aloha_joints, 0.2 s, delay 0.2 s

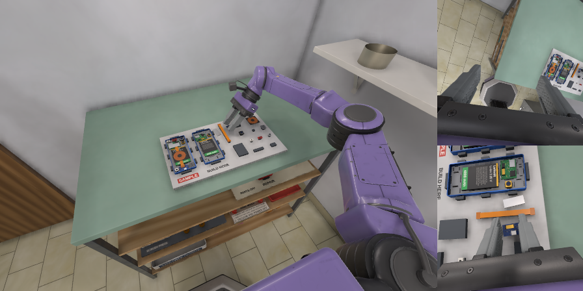R joints 95 45 75 55 108 98 -121, 617 -275 43, -6 61 -79, 100 10 0, 29. L joints 167 -9 -34 75 66 -108 -162, 507 339 384, 28 -18 -94, 17 -96 23, 94. Torso joints 634. Base. Head -22 48. Camera 124 -30 529, 62 -25 -74, -37 -93 0
[2.907, -0.150, -0.591, 1.305, 1.156, -1.889, -2.831, 1.00, 1.665, 0.777, 1.306, 0.963, 1.886, 1.716, -2.116, 0.31, 0.634, 0.000, 0.000, 0.000, -0.384, 0.836]

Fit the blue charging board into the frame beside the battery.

[2.907, -0.149, -0.592, 1.306, 1.156, -1.889, -2.832, 1.00, 1.704, 0.976, 1.345, 1.339, 1.887, 1.398, -1.602, 0.29, 0.634, 0.000, 0.000, 0.000, -0.383, 0.836]
